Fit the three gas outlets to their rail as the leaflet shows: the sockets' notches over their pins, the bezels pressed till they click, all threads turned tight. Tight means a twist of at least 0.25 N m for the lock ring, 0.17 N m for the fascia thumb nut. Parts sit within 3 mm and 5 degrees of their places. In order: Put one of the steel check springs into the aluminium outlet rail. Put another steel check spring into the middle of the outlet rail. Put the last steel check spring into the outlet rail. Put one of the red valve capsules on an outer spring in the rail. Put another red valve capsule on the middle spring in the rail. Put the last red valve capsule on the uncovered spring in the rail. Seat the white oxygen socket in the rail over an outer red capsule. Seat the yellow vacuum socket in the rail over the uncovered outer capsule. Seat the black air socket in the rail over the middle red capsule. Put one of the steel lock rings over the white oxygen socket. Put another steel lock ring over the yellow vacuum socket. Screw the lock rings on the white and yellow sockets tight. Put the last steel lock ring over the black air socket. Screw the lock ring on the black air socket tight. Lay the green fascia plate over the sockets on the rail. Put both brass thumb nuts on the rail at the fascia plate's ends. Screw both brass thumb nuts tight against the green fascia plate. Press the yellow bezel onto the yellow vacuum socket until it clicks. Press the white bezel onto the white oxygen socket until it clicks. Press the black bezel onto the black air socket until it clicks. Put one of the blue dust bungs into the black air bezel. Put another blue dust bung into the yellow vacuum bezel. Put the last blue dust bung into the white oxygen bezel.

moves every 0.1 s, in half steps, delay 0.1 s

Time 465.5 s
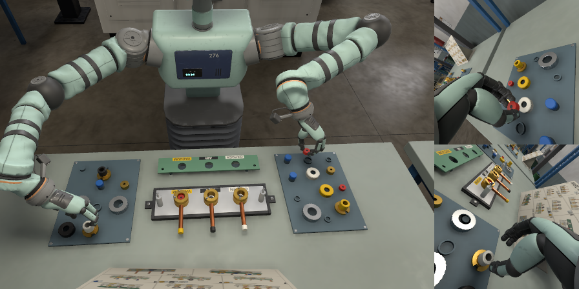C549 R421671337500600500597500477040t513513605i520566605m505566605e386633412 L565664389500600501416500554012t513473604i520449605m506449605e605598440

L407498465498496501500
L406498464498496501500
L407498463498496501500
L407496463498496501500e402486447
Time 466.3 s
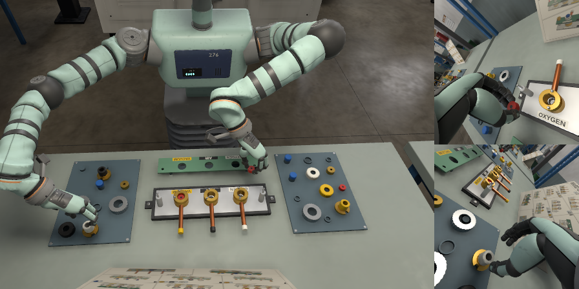C549 R421671337500600500597500477040t513513605i520566605m505566605e386632412 L523665372501600501412500548012t513473604i520449605m506449605e561590417

L407494463498496501500
L412500462
L428522469499498503500
L447542478499496503500
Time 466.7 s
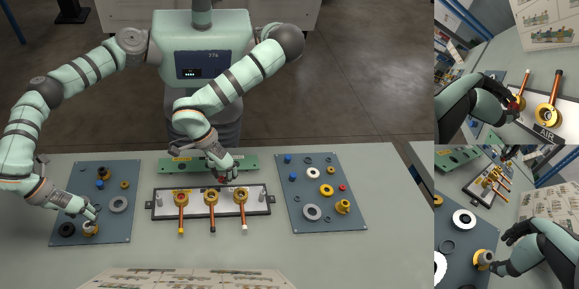C549 R421671337500600500597500477040t513513605i520566605m505566605e386632412 L503667364501600501411500545012t513473604i520449605m506449605e540595414

L474542488
L496530498
L504514502498500501500t501488496i499506498m499508497
L504502502t500490497i499505498m499506497
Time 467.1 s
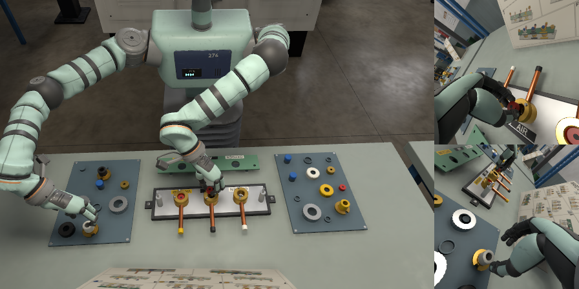C549 R421671337500600500597500477040t513513605i520566605m505566605e386632412 L499674362500600501410500544012t513473604i520449605m506449605e535601412

L504498502498500501500m499506498
hold
L503496501
L503498501
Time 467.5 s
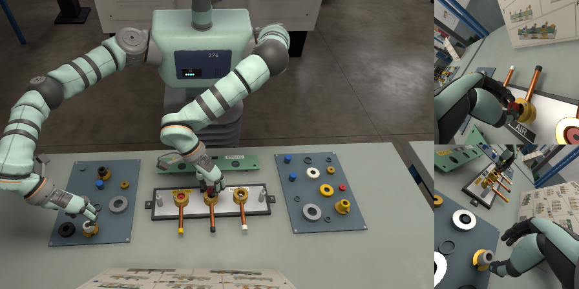C549 R421671337500600500597500477040t513513605i520566605m505566605e386632412 L500674362500600500410500544013t513474604i520449605m505449605e535601412

L505504501
L507510500
L505510501
L504508502
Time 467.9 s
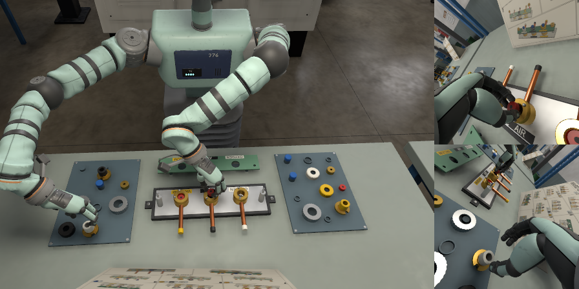C549 R421671337500600500597500477040t513513605i520566605m505566605e386632412 L500676362500600500410500544013t513474604i520449605m505449605e536602411

L502508503
L501506502
hold
L502498503
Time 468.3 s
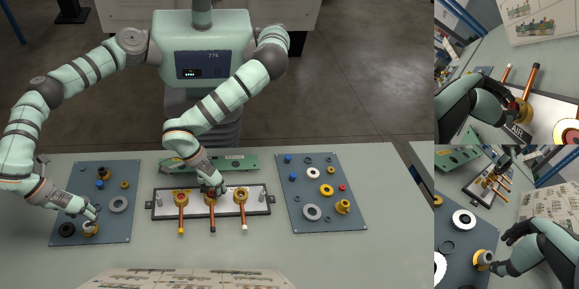C549 R421671337500600500597500477040t513513605i520566605m505566605e386632412 L500678361500600500410500544013t513474604i520449605m505449605e535603411

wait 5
L504498502
hold
hold
hold
Lt500495499i500502500m500503499
Lt500499500i500500501m500501500
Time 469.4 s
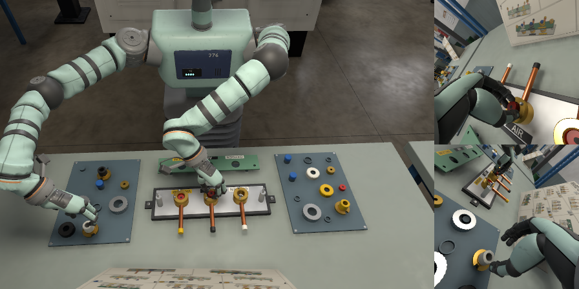C549 R421671337500600500597500477040t513513605i520566605m505566605e386632412 L500678362500600500410500544013t513474604i520449605m505449605e536603411

Lt500501500i500499500m500499500
Lt500501500i500498500m500498500
Lt500502500i500497500m500497500
Lt500503500i500497500m500497500
